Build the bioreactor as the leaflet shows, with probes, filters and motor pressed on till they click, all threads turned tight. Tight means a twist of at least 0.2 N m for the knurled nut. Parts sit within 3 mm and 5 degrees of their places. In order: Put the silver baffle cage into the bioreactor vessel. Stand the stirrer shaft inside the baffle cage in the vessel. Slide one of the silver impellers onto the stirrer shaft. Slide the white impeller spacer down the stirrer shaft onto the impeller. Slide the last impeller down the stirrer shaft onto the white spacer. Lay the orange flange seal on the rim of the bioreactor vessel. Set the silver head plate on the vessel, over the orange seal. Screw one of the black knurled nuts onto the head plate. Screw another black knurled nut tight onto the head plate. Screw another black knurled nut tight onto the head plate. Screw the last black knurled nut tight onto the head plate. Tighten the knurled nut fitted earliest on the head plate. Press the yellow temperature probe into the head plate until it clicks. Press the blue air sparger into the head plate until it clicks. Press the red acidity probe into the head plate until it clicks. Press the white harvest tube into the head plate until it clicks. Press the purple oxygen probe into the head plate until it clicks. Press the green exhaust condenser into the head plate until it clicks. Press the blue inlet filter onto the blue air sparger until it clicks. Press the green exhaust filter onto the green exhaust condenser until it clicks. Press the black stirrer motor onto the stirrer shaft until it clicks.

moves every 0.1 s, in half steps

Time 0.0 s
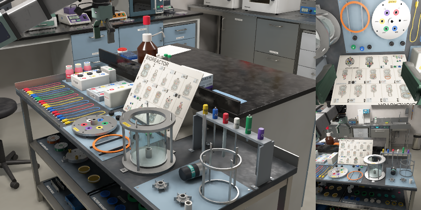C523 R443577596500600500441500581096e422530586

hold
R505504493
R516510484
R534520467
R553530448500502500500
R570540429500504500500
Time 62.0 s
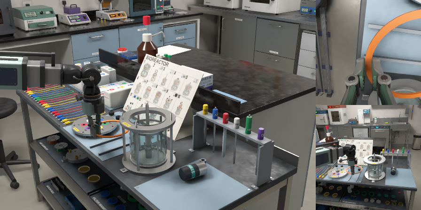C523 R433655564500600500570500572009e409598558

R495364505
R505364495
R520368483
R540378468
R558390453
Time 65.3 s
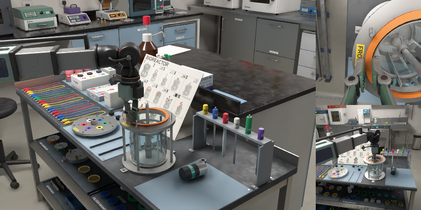C523 R471632533499600500569501572009e447576533

hold
hold
hold
hold
hold
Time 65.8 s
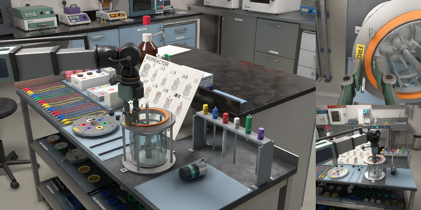C523 R471632533499600500569501572020e447577533

R500484500
R500468500
R499440504
R494422511
R477418538500494500500
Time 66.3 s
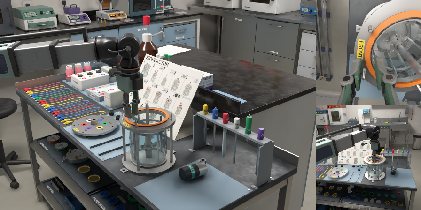C523 R471623534499600500569501572020e446570534

R461428566500488500500
R445454595500484500500
R437480610500482500500
R432504617500480500500
R430522617500480500500
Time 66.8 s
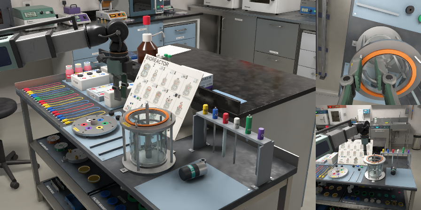C523 R460616553499600499560501580020e437563548

R432534615502480500500
R434542613502480500532
R436548612502480500500
R436552612502480500500
R435556611500480500500
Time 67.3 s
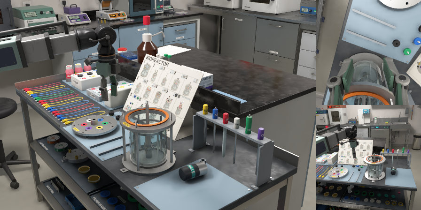C523 R446625576500600499549501587053e424570567

R437560608500480500500
R439564606502480500500
R438568604502480500500
R440572602502480502500
R440574602502480502500
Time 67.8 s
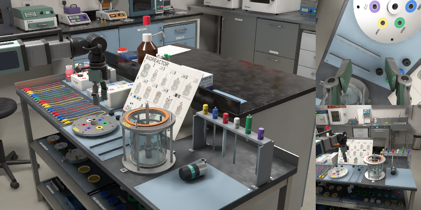C523 R434638597500600499536501593052e413581584

R442580599502480500500
R445580595502482500500
R449580582500484500500
R459576569500486500500
R471564551
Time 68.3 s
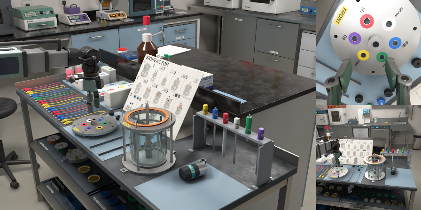C523 R424654614500600499525501597052e404594599

R481548533
R490530518
R495514509
hold
hold
hold
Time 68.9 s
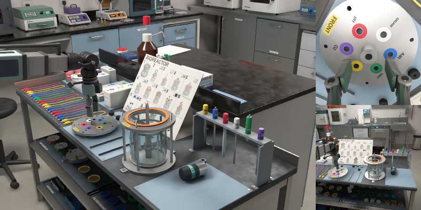C523 R422659617500600500524500597052e402599603

R500512500
R502526500
R502544500502500502500
R502554500
R502552500
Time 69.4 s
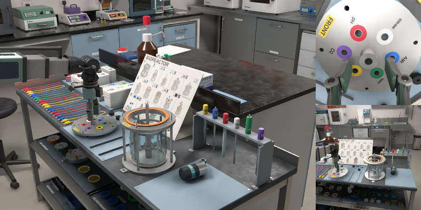C523 R422663617500600500524500597052e403604603

R500544500
R500526500
R500514500
hold
R500502500500500500460
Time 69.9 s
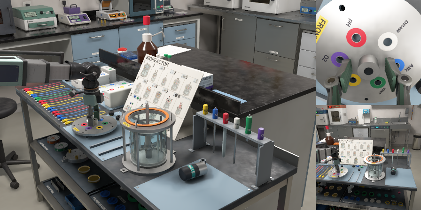C523 R423670617499600501524499597052e403608602

R500500500500500500460
R500500500500500500460
hold
hold
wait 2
R500500500500500500460
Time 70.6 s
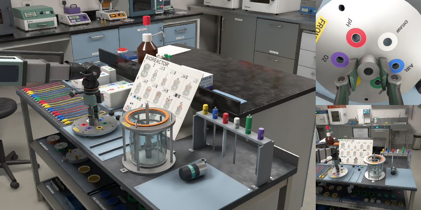C523 R423670618500600501524499597032e403609602

R500500500500500500490
R500500500500500500490
R500500500500500500490
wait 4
R500484500
R502464500
R507432493
R514404482
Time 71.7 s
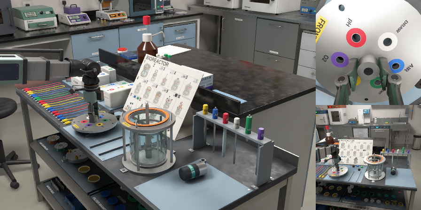C523 R423665617499600501524500597032e403605602

R531384461
R546382443
R562388426
R571396417
R576404412
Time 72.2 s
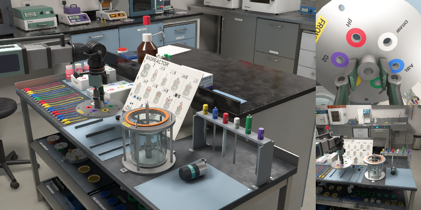C523 R434644605499600501524499597032e411588593

R577406408
R577408406
R579410406
R579414406
R581416403
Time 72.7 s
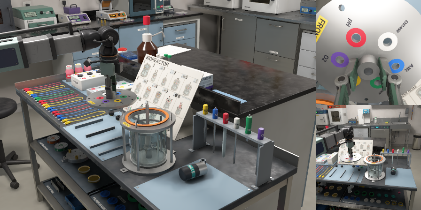C523 R449626586499600501524499597032e425573578

R583418403
R585422401
R586428398
R588436396
R590446394
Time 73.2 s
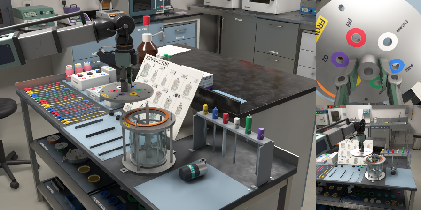C523 R466613566499600501524499597032e441561562

R592460394
R586482398
R578502410
R559516431
R542520453
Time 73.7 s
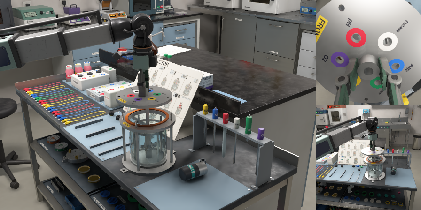C523 R482612548499600501524499597032e457558546

R523514474
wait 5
R498494500
hold
hold
R498496500
R498500500
